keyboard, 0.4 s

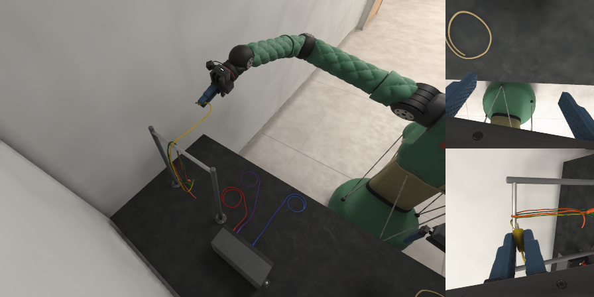R -89 446 552, -64 32 -69, 2 91 41, 13. L 549 666 118, 0 100 0, -65 0 76, 110. Base. Camera 849, -4 79 62, 100 5 0

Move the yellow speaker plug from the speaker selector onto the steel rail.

R> a5 f84 s5 k6 e5 l15 x13
